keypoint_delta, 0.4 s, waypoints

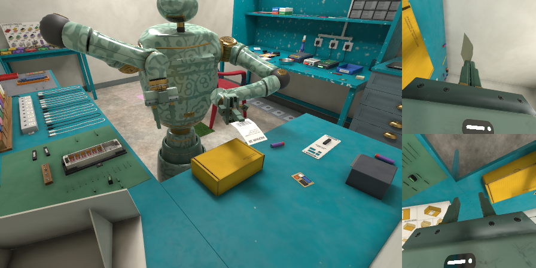R -125 381 681, 14 94 -30, 92 -1 40, 44. L 138 373 686, 26 0 -97, -1 -100 0, 0. Base. Camera 578, 0 53 85, 100 1 0

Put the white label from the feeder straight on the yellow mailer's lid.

R500500500504500502496500498 L446490506489504498489495498 B500500500
